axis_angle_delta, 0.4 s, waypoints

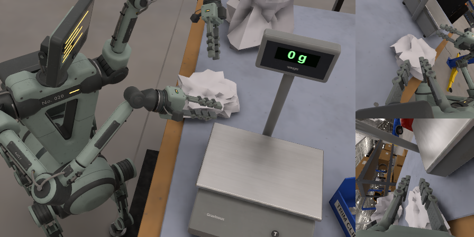R 503 321 1116, 38 87 -33, -4 -34 -94, 26. L 292 497 1120, 69 -41 -60, 13 -75 65, 26. Camera 1055 -274 1920, -52 44 -73, 58 81 7

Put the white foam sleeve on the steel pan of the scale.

right position: 0.0 -0.2 -0.7; rotation: 0.19 0.81 -0.55 2.7
left position: -2.5 1.0 -0.5; rotation: -0.85 0.00 0.53 16.9; gripper: 2.6
